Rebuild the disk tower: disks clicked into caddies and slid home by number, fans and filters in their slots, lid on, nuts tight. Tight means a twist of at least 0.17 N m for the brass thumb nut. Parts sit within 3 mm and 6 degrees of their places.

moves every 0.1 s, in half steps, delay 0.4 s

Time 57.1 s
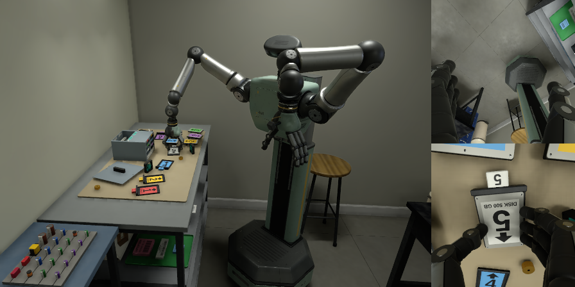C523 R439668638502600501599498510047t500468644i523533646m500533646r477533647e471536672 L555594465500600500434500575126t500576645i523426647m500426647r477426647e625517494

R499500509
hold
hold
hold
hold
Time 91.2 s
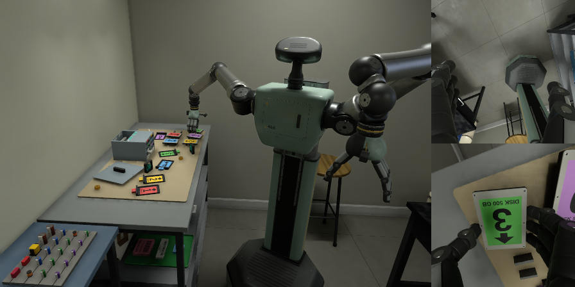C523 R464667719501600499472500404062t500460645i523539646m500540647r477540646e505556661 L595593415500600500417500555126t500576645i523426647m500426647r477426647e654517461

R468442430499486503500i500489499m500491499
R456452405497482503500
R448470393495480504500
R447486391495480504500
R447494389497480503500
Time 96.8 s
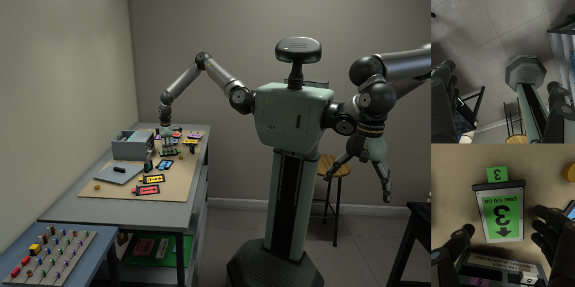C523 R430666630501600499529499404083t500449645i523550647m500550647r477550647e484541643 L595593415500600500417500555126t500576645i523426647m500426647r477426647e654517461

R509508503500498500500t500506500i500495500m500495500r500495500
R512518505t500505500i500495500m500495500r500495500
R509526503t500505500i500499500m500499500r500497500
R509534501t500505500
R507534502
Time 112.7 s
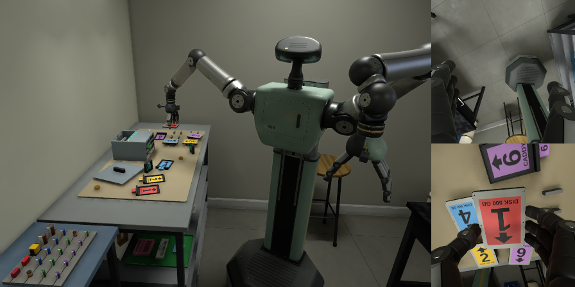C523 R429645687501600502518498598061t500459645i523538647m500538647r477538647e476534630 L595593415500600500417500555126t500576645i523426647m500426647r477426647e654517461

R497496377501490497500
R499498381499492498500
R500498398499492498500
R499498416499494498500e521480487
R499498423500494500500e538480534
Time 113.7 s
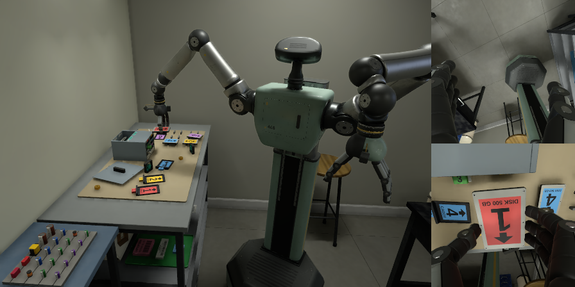C523 R425634630505600505501495600061t500459645i523538647m500538647r477538647e481512601 L595593414500600500417500555126t500576645i523426647m500426647r477426647e654517461

R510524384501490497500e456552535
R512530385501492497500e445554513
R515536386499492498500e443546478
R517540386499490498500
R519542385501490497500
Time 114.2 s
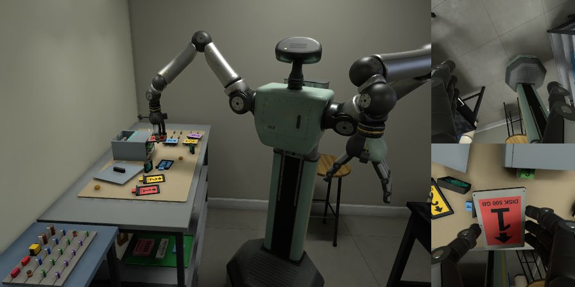C523 R426637598506600507492494600061t500459645i523538647m500538647r477538647e481515611 L595593414500600500417500555126t500576645i523426647m500426647r477426647e654517461

R521542387501492497500
R519542387499492498500
R520540389499490498500
R519538393499490498500
R518532409497492499500e477534426
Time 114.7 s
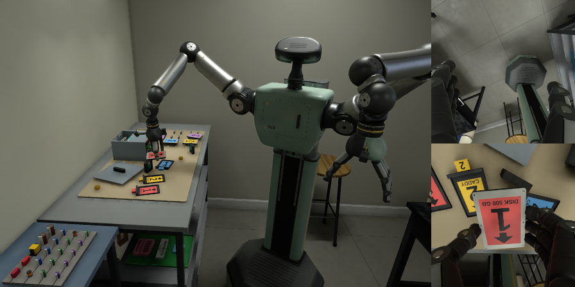C523 R430647567508599509483492598061t500459645i523538647m500538647r477538647e467527603 L595593415500600500417500555126t500576645i523426647m500426647r477426647e654517461

R513524433497494499500e481534452
R506512467e489522472
R503502491e496508489
R503496501e499502496
Re499502496
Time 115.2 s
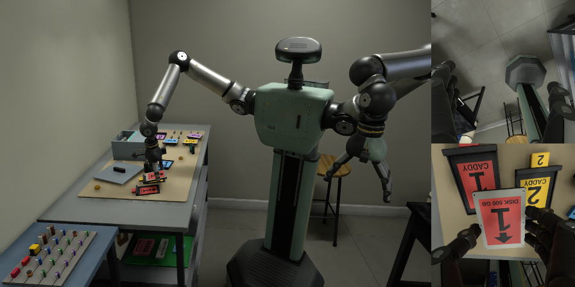C523 R435659538509599511475492597061t500459645i523538647m500538647r477538647e458536580 L595593414500600500417500555126t500576645i523426647m500426647r477426647e655517461

hold
hold
R501498502
R499496503
hold
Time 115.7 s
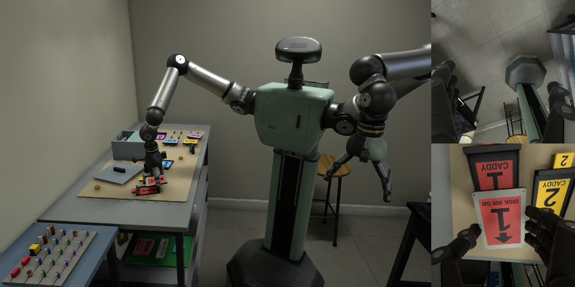C523 R435660533509599510474492596061t500459645i523538647m500538647r477538647e457538577 L595593415500600500417500555126t500576645i523426647m500426647r477426647e655517461

hold
R503498501
hold
R496502499503500501500
R480508496
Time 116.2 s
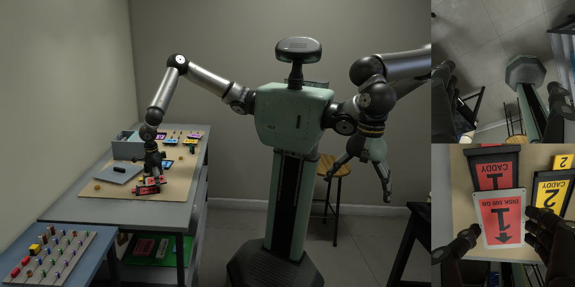C523 R435660533509599510474493596061t500459645i523538647m500538647r477538647e457538577 L595593415500600500417500555126t500576645i523426647m500426647r477426647e655517461

R469512493503500501500
R464514492
R471518494
R484524497
R494520500
R498510501
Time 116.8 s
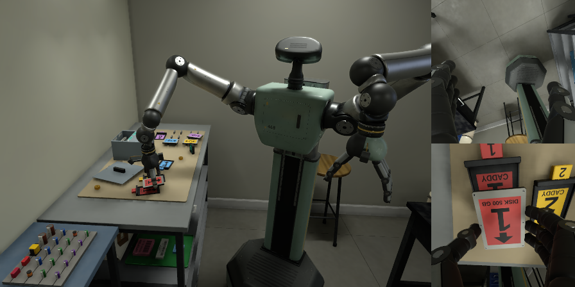C523 R431662532509599512474491596061t500459645i523538647m500538647r477538647e456540573 L595593414500600500417500555126t500576645i523426647m500426647r477426647e655517461

R499502496
R500500492
R500500494496500499500
R497502499487502498500m500488498r500496499
R497502505485502498500
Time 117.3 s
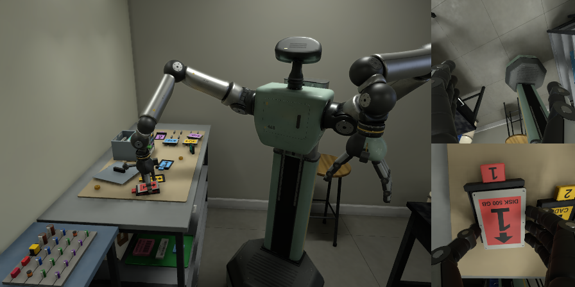C523 R426668531509599512474491596061t500459645i523538647m500538647r477538647e455544569 L595593415500600500417500555126t500576645i523426647m500426647r477426647e655517461

hold
hold
hold
R501500502t500514498i500491499m500491499r500498500
R499502503498500501500t500505500i500497500m500496500r500499500
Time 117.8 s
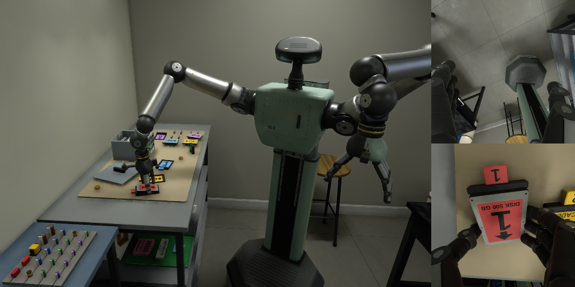C523 R425668530510599505475498597061t500460645i523538647m500538647r477533646e454545574 L595593414500600500417500555126t500576645i523426647m500426647r477426647e655517461

Rt500499500i500501500m500501500r500501500
hold
Rt500499500i500501500m500501500r500502500
R501498502499500503500i500501500m500501500
R501490502495500512500t500498500i500503500m500503500r500505501
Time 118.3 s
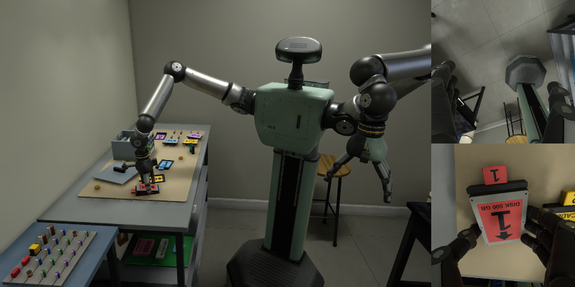C523 R425668530510599504475498597061t500460645i523538647m500539647r477533646e453545574 L595593414500600500417500555126t500576645i523426647m500426647r477426647e655517461

R503480503493500517500t500494500i500506500m500506500r500511501
R503482503495500512500t500492500i500507500m500507500r500513501
R503490503497500505500t500494500
Rt500497500r500505500
hold
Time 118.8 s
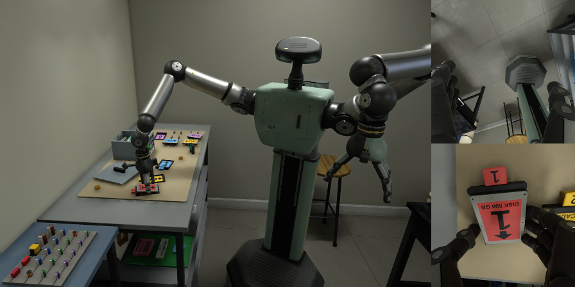C523 R425668530506600503475499597065t500457645i523540647m500540647r477535646e454544576 L595593414500600500417500555126t500576645i523426647m500426647r477426647e655517461

hold
hold
R490496482
R479496460
R470496442
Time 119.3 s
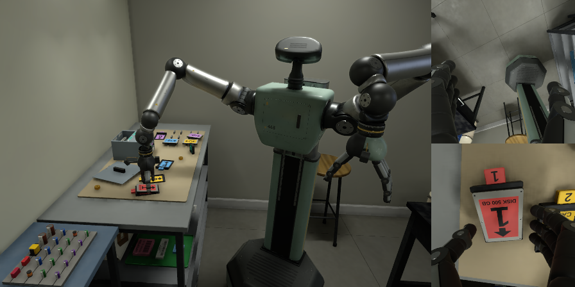C523 R425666530501600500475500597078t500451645i523547647m500547647r477547647e454542580 L595593414500600500417500555126t500576645i523426647m500426647r477426647e655517461

R468498437
R479510452
R490524476i500496500
R501524489i500492501m500497500
R505520496i500488501m500494501
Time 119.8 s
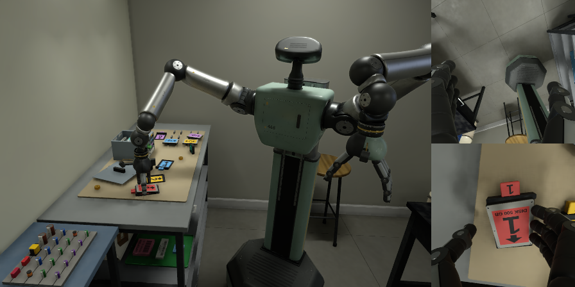C523 R421665523501600501475500597079t500451645i523549646m500548647r477547646e454544572 L595593415500600500417500555126t500576645i523426647m500426647r477426647e655517461

R504510501i500485502m500491501
R504498507i500482502m500489502
R511494530i500481501m500488501
R521492554i500481501m500490501e492492569
R525494566i500486500m500497500
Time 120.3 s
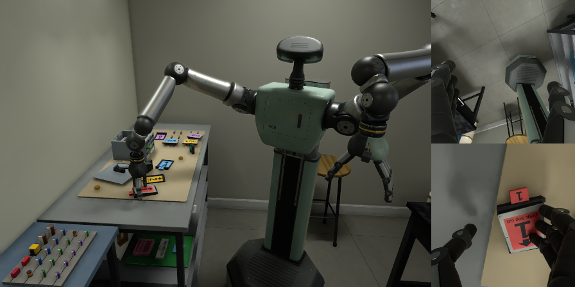C523 R419666516499600503477497597085t500451645i523557645m500554645r477547646e455546563 L596593415500600500417500555126t500576645i523426647m500426647r477426647e654517461

R520496559i500497500m500503500
R512498532i500506500
Ri500509500m500504500
Rt500501500i500508500
Ri500505500
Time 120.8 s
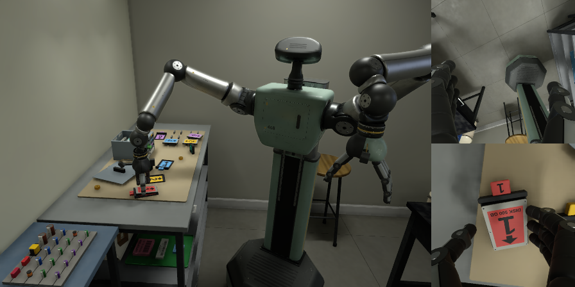C523 R422665525501600501475499597074t500451645i523538647m500542647r477547646e454543575 L595593414500600500417500555126t500576645i523426647m500426647r477426647e655517461

hold
R503496503
R506498492t500497500i500504500m500503500r500503500
R511502467500496500500m500504500r500504500
R516504445500492500500
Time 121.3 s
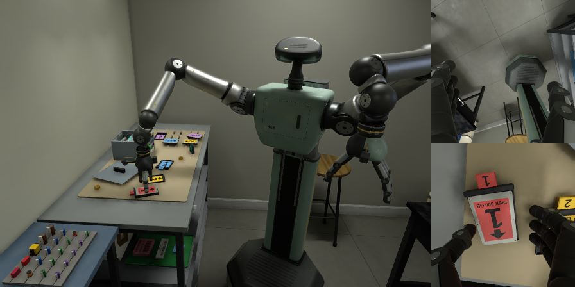C523 R423665529501600500475500597078t500451645i523546647m500547647r477547646e454543579 L595593414500600500417500555126t500576645i523426647m500426647r477426647e654517461

R522506430500490500500r500502500
R520510442501492502500
R513520467
R505526488
R501532497
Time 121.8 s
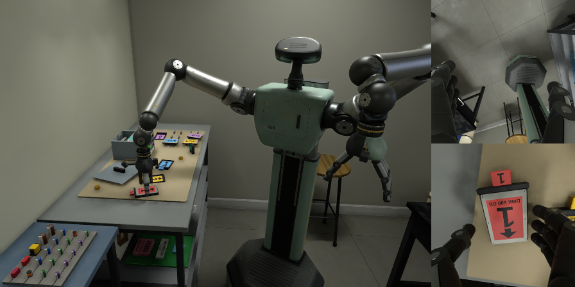C523 R425666523501600500472500596083t500449645i523550647m500550647r477550647e455543573 L595593415500600500417500555126t500576645i523426647m500426647r477426647e655517461

R501536502m500496501r500497501
Ri500495501r500495501
Ri500494501m500493501r500494502
R498530507490498495500i500493501m500492501r500492502
R498530507i500492502m500491502r500491502
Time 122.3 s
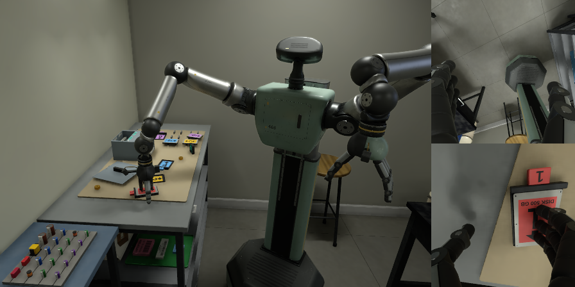C523 R427668514499600503469497595088t500448645i523554646m500554646r477554646e456545562 L596593415500600500417500555126t500576645i523426647m500426647r477426647e655517461

Ri500491502m500490502r500490502
R498516507i500490502m500489502r500490502
R498490507m500489502r500489503
R478468515488502495500i500491501m500489501r500490502
R442452535493506498500i500497500m500496500r500497500
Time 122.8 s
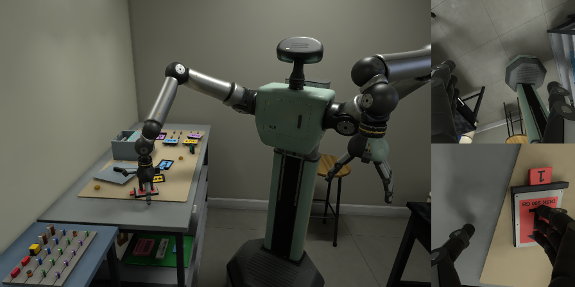C523 R427669514498600506469494595089t500448645i523555646m500555646r477555645e456546560 L596593414500600500417500555126t500576645i523426647m500426647r477426647e654517461

R428462545496508499500i500503499m500503499r500504499
R439492540498508501500i500505500m500506500r500506499
R460510525i500504499m500506499
R482508510
hold
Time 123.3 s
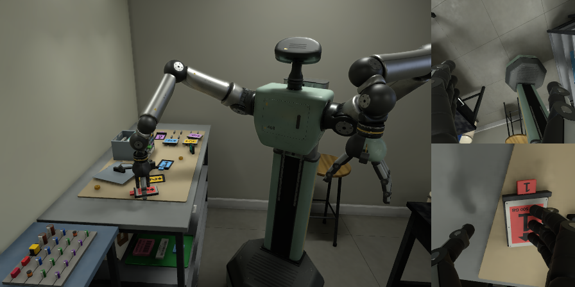C523 R421663517500600503471497596078t500448645i523545647m500544647r477544648e456543566 L594593414500600500417500555126t500576645i523426647m500426647r477426647e654517461

R503498501i500501500
hold
hold
R502498499
hold
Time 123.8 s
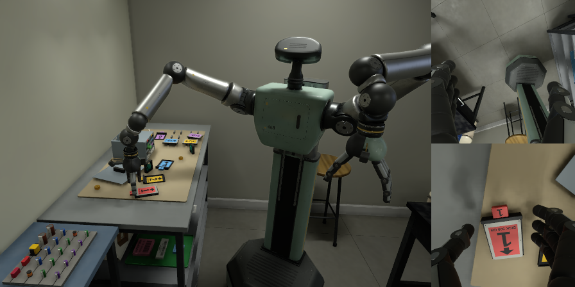C523 R411663523500600502474498597085t500448645i523550646m500550646r477550647e455545568 L595593414500600500417500555126t500576645i523426647m500426647r477426647e655517461

hold
hold
hold
R503512501
R504526501
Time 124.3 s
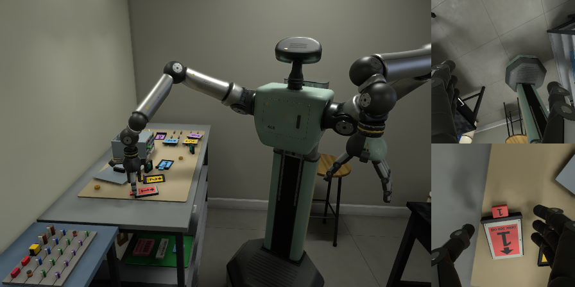C523 R411663523500600502474498597084t500448645i523550646m500551646r477550647e455545568 L595593414500600500417500555126t500576645i523426647m500426647r477426647e655517461

R503532501
R503528501500502500500
R503516501
hold
R503498501
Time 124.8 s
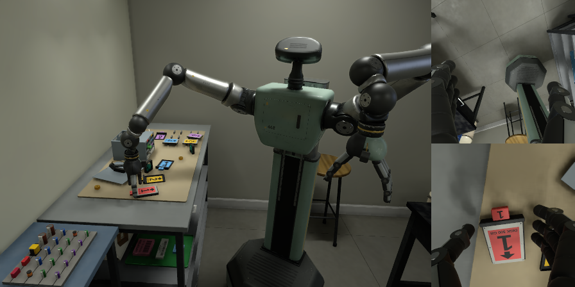C523 R412667522500600502474498597085t500448645i523550646m500551646r477550647e454546567 L595593415500600500417500555126t500576645i523426647m500426647r477426647e655517461

hold
Rt500502500i500498500m500497500r500499500
Rt500505500i500494500m500494500r500496500
Rt500509500i500491500m500491501r500492500
Rt500511500i500489500m500489501r500489500
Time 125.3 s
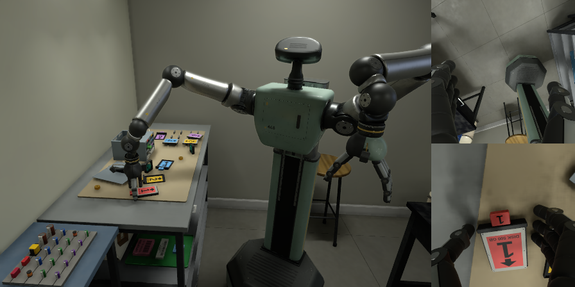C523 R412670523500600502475498597085t500448645i523550646m500551646r477550647e453549566 L595593415500600500417500555126t500576645i523426647m500426647r477426647e655517461

Ri500488500m500488500r500489500
Rt500495500i500488500m500488500r500488500
Ri500488500m500501500r500501500
Ri500488500
Ri500488500
Rt500515499i500497499m500492499r500492499
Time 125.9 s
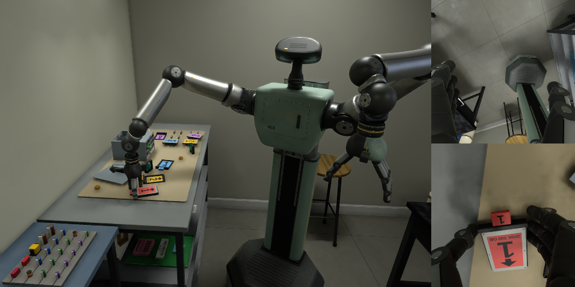C523 R412670523500600502475498597068t500455645i523540646m500542647r477543647e453549566 L595593415500600500417500555126t500576645i523426647m500426647r477426647e655517461

Rt500529496i500493498m500484498r500484498
Rt500540490i500488495m500477496r500477496
R501494502t500536491
R499472503t500537491i500490497m500474495r500475496e502492506
R497446503500504500500t500535491m500471494r500476496e506478513
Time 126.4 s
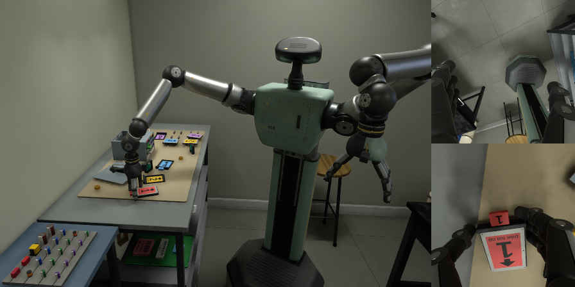C523 R412670522500600502475498597071t500452645i523524647m500541647r477542647e453549566 L595593414500600500417500555126t500576645i523426647m500426647r477426647e655517461

R489412504498510501500e514462517
R481388508500516500500e519452515
R478378509500520500500e521454508
R475376508500522500500e519464507
R475380508500520500500e518470498
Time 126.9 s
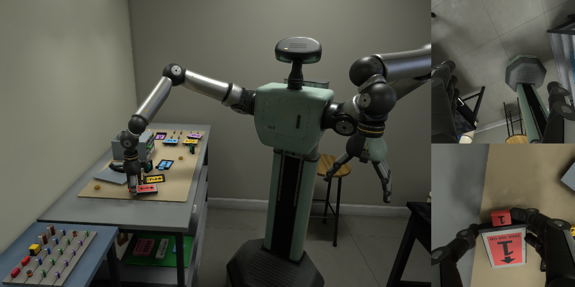C523 R411665522500600502476498597065t500458644i523518644m500541647r477539647e454546568 L595593414500600500417500555126t500576645i523426647m500426647r477426647e655517461

R475378508500520500500e519470488
R478378509500522500500e518474478
R481380514500528500500
R492390534501544502500
R505402555499564503500
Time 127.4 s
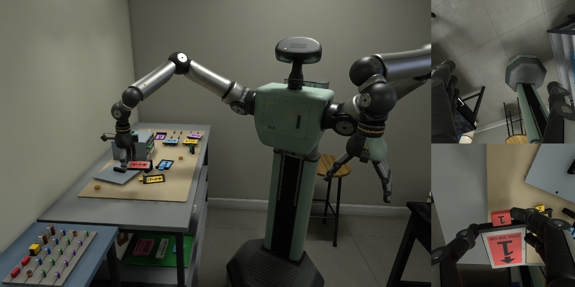C523 R404633524500600501494499600065t500458644i523518644m500540647r477539647e459534573 L595593415500600500417500555126t500576645i523426647m500426647r477426647e655517461

R522430579499582503500e521468561
R537458598498592501500e525468588
R545482603496594501500e530474604
R547494603496596501500e535480604
R550500602496598501500e538488601
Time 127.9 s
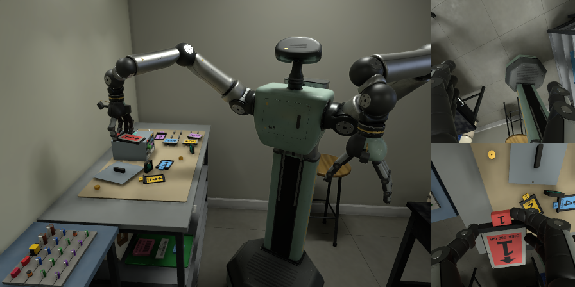C523 R400603531499600501531500595065t500458644i523518644m500540647r477539647e466525574 L595593414500600500417500555126t500576645i523426647m500426647r477426647e655517461

R550498600496596499500e544492595
R550498600496596499500e553490584
R550496600496596499500e555496581
R552496601496596499500e560500578
R550496602496596499500e559508576
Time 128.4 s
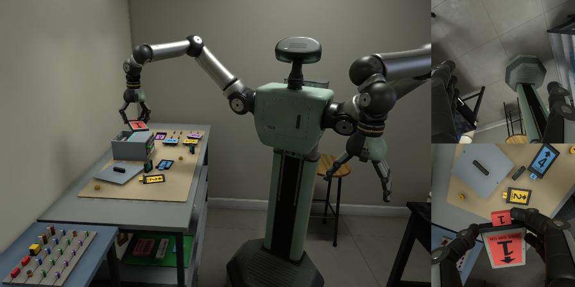C523 R411598558497600499593503535065t500458644i523518644m500540647r477539647e474519604 L595593415500600500417500555126t500576645i523426647m500426647r477426647e655517461

R550496602494596500500e566502565
R550500600493596498500e569506560
R550510602493596498500e563522562
R547528596493592498500e556536564
R539562580495576497500
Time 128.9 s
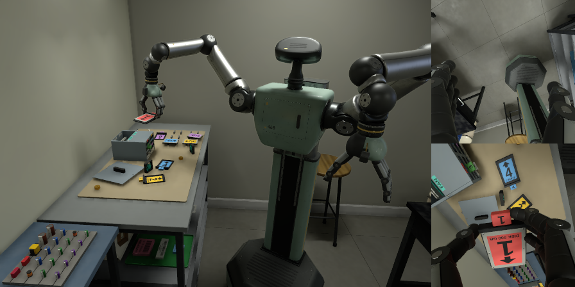C523 R424598586496600498585502448065t500458644i523518644m500540647r477539647e490519628 L595593415500600500417500555126t500576645i523426647m500426647r477426647e654517461

R529592558497554499500
R513610529500528500500
R505616509500510500500
R503618501
R503612501e470556520
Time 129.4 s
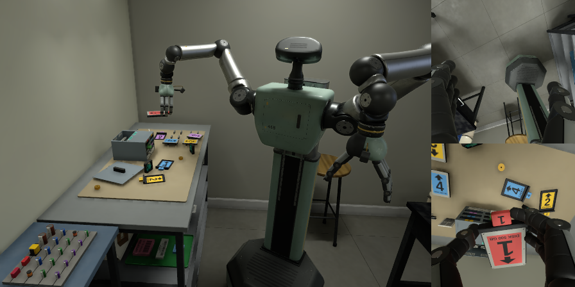C523 R436605611495600496517497401065t500458644i523518644m500540647r477539647e507527647 L595593415500600500417500555126t500576645i523426647m500426647r477426647e654517461

R503590503e475548514
R504564501
R504532501
hold
hold
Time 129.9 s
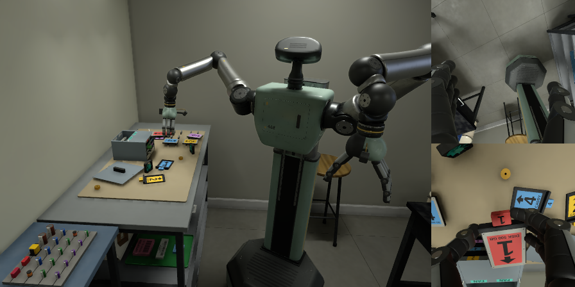C523 R437637615495600496504496400065t500458644i523518644m500540647r477539647e502542655 L595593414500600500417500555126t500576645i523426647m500426647r477426647e654517461

hold
R488498502
R475498501498500501500
R473498500
R478496503
